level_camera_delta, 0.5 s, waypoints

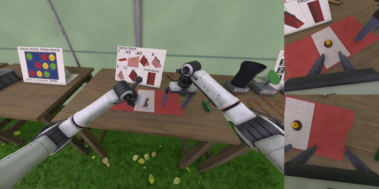R 204 451 412, -6 100 7, 100 6 -1, 128. L -5 445 419, 27 82 50, 88 0 -47, 60. Base. Head 6 41. Camera 492, 0 66 75, 100 0 0

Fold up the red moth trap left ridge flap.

R508526496488501500500 L520531497500500499500 B500500500
